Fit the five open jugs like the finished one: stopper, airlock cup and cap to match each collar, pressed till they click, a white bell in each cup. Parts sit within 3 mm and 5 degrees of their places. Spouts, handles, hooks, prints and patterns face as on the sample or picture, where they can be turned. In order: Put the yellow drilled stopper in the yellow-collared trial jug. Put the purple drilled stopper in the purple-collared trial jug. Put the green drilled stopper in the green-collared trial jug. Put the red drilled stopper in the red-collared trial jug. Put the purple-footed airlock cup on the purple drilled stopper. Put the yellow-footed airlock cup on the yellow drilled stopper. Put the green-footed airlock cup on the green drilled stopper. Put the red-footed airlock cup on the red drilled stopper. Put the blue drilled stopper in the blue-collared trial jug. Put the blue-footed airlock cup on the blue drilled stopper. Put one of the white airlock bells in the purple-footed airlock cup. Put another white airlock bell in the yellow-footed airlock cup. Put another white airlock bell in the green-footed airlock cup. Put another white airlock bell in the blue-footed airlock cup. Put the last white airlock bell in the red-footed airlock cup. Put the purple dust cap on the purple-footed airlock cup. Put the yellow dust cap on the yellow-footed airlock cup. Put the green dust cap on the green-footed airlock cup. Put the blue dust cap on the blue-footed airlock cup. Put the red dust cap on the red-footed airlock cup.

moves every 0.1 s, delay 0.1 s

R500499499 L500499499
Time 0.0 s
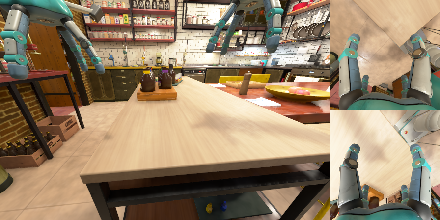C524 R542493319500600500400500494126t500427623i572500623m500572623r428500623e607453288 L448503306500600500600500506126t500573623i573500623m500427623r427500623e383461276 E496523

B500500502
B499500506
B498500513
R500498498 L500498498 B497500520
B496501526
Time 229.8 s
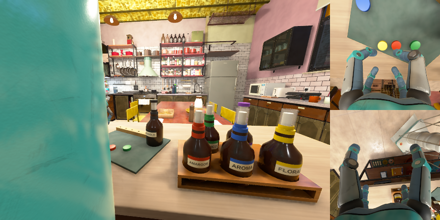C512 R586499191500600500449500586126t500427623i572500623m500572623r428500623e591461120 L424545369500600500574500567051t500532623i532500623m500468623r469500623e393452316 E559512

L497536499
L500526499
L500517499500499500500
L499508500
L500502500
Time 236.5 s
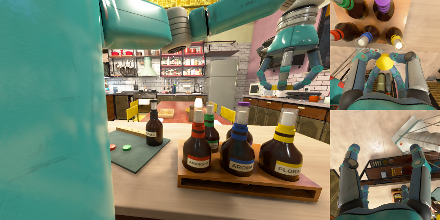C512 R586499191501600500449500586126t500427623i572500623m500572623r428500623e591460120 L576500319500600500574500567030t500521621i522500622m500478622r478500621e506462340 E559512

L521521493
L509521497
L502515499
L499508500
hold
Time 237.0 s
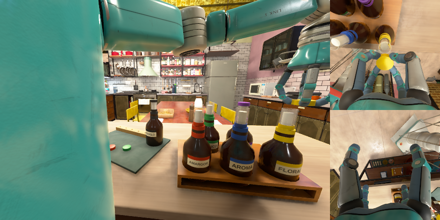C512 R586499191500600500449500586126t500427623i572500623m500572623r428500623e591460120 L585510316500600500574500568030t500521621i522500622m500478622r478500621e515467332 E559512

hold
hold
L499499503
L500500508
L500501512
L500502513
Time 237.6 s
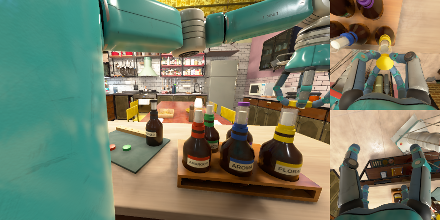C512 R586499191500600500449500586126t500427623i572500623m500572623r428500623e591460120 L585510318500600500574500568030t500521621i522500622m500478622r478500621e514467333 E559512

L500503509
L499502505
L499502502
L499502500
L499504499
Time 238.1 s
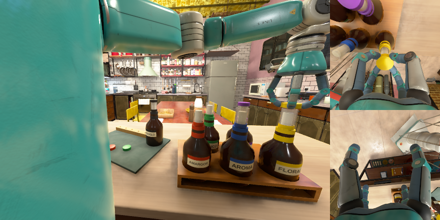C512 R586499191500600500449500586126t500427623i572500623m500572623r428500623e591460120 L585512322500600500574500568030t500521621i522500622m500478622r478500621e514468333 E559512

L500504500
L499503500
hold
hold
hold
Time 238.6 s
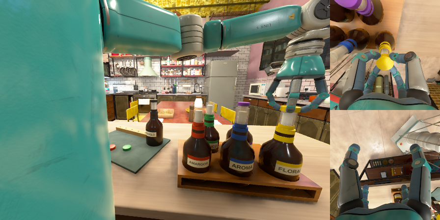C512 R586499191500600500449500586126t500427623i572500623m500572623r428500623e591460120 L585514322500600500574500568030t500521621i522500622m500478622r478500621e514470334 E559512

hold
hold
L500502499t500472482m500541466r540500470
L500506499
L499508500
L499510500
